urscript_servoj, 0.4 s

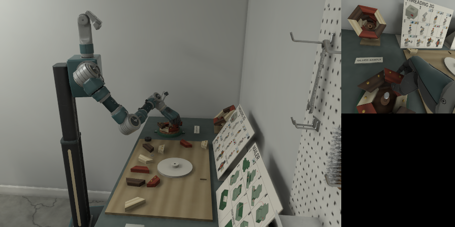R joints 37 9 -61 92 -5 -90 108, 567 69 947, 27 29 -92, 74 -67 1, 18, tips 15 23 124, 15 67 125, 7 45 63, -10 42 56, -22 41 51. Torso joints 834. Base. Camera 328 -1614 1648, 11 93 -35, 99 -12 0
servoj([0.6381, 0.1589, -1.0623, 1.6121, -0.0949, -1.5778, 1.8846])
rq_move(208)
set_thumb([0.015, 0.023, 0.124])
set_index([0.015, 0.067, 0.125])
set_middle([0.007, 0.045, 0.063])
set_ring([-0.010, 0.042, 0.056])
set_little([-0.022, 0.041, 0.051])
set_torso([0.834])
set_base([0.000, 0.000, 0.0000])

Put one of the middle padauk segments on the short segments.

servoj([0.6282, 0.1563, -1.0668, 1.5978, -0.1041, -1.5610, 1.8919])
rq_move(250)
set_thumb([0.016, 0.039, 0.120])
set_index([0.017, 0.052, 0.121])
set_middle([0.007, 0.045, 0.062])
set_little([-0.021, 0.041, 0.052])
set_base([0.000, 0.000, -0.0001])
